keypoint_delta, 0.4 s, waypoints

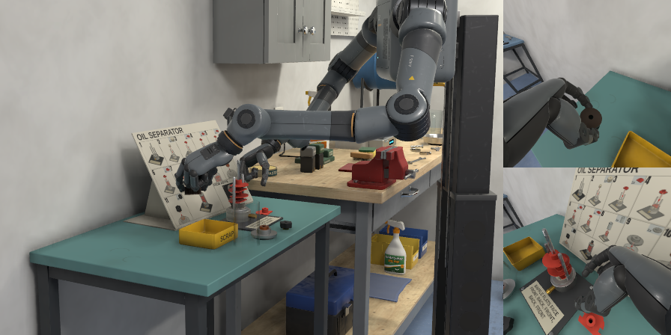R 7 402 2015, 6 80 -60, -99 11 5, 24, tips 16 18 124, 26 74 125, 6 45 69, -13 41 62. L -138 328 1581, -20 86 46, 86 -6 50, 21, tips 16 -21 123, 26 -72 125, 6 -45 63, -14 -43 56. Base. Camera 502, 0 17 98, 100 0 0

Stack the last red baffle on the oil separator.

R513544538530499512522501496t500498500i500501500m500499506r500499505 L498501500489501492514499507t502488498i499512497m500500500r500501501 B500500500
